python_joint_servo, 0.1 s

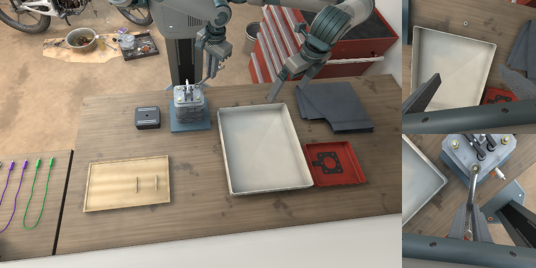R joints 129 2 -110 116 -59 61 150, 401 81 185, 0 0 -100, -78 -62 0, 13. L joints 105 54 -84 105 -77 104 -107, 561 330 238, 0 0 -100, -34 94 0, 128. Torso joints 671. Base. Camera 973 -44 813, -43 7 -90, 12 99 2
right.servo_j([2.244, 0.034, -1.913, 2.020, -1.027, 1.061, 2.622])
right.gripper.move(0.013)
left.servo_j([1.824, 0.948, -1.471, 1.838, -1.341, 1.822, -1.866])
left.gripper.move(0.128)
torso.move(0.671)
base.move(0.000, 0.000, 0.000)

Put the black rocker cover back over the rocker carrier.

right.servo_j([2.248, 0.033, -1.911, 2.012, -1.017, 1.067, 2.630])
right.gripper.move(0.000)
